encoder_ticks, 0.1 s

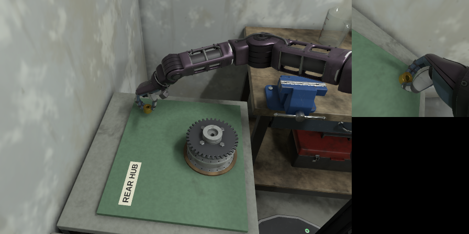R joints 78 41 -84 61 61 -52 38, 670 -285 57, 0 0 -100, 99 -16 0, 22, tips 13 19 105, 20 55 105, 6 53 105, -8 34 51, -17 33 46. Torso joints 672. Base. Camera 482 349 693, 9 -68 -73, -99 -12 -1
2931,2512,1088,2741,2741,1457,2480,22,13,19,105,20,55,105,6,53,105,-8,34,51,-17,33,46,672,0,0,2048

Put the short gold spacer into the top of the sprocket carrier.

2948,2598,1095,2945,2729,1401,2514,7,14,34,101,19,47,104,5,48,103,-8,34,49,-17,33,45,672,0,0,2048
